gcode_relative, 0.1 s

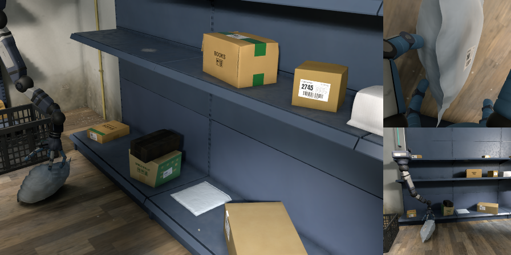R 91 -265 222, -31 -3 -95, 25 96 -11, 150, tips 0 -54 146, 114 0 129, 0 113 130, -59 0 147. Base. Camera -411 -2255 1217, 54 75 -38, 82 -58 1

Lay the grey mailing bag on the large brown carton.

G91 G1 X0.0 Y-2.9 Z0.1 A0.0 B0.0 C0.0 S149.6
M100 (base) -0.3 3.2 0.0
